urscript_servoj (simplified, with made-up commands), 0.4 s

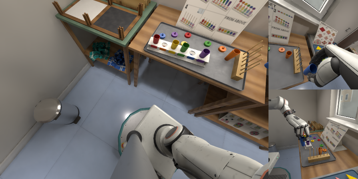R joints 10 -12 100 -31 66 4, 557 -108 249, 1 -1 -100, 88 -47 1, 29, tips 21 41 176, 34 92 178, 8 92 178, -14 60 80, -31 60 72. Torso joints 270. Base. Camera -16 192 550, 28 23 -93, 63 -78 0
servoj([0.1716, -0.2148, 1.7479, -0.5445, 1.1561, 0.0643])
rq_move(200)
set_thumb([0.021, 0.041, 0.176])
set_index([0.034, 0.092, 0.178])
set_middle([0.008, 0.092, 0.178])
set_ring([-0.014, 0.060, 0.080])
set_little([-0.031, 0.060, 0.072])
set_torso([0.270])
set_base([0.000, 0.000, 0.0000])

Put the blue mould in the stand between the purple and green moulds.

servoj([0.1338, -0.2043, 1.6288, -0.4909, 1.2653, -0.1253])
rq_move(228)
set_thumb([0.023, 0.051, 0.173])
set_index([0.033, 0.087, 0.176])
set_middle([0.008, 0.086, 0.176])
set_ring([-0.015, 0.061, 0.080])
set_little([-0.031, 0.059, 0.072])
